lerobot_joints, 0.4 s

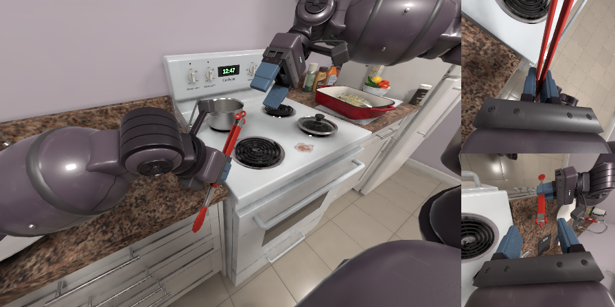R joints 74 104 -43 117 149 -76 20, 490 -293 1194, -13 67 -73, -19 70 69, 64. L joints 85 26 -57 123 57 -76 46, 457 -157 1061, 20 -64 -74, -90 -42 12, 12. Torso joints 187. Camera 221 -44 1307, 68 -40 -61, -51 -86 0
{"right_j1.pos": 73.5, "right_j2.pos": 104.0, "right_j3.pos": -43.2, "right_j4.pos": 117.2, "right_j5.pos": 148.6, "right_j6.pos": -75.9, "right_j7.pos": 19.7, "right_grip.pos": 69, "left_j1.pos": 84.9, "left_j2.pos": 25.6, "left_j3.pos": -56.7, "left_j4.pos": 123.5, "left_j5.pos": 57.0, "left_j6.pos": -75.9, "left_j7.pos": 46.4, "left_grip.pos": 12, "t1.pos": 187.4}

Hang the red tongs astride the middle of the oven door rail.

{"right_j1.pos": 72.9, "right_j2.pos": 102.0, "right_j3.pos": -43.4, "right_j4.pos": 116.8, "right_j5.pos": 149.3, "right_j6.pos": -74.1, "right_j7.pos": 18.5, "right_grip.pos": 65, "left_j1.pos": 84.7, "left_j2.pos": 24.4, "left_j3.pos": -57.1, "left_j4.pos": 123.8, "left_j5.pos": 55.2, "left_j6.pos": -74.7, "left_j7.pos": 46.1, "left_grip.pos": 7, "t1.pos": 187.6}
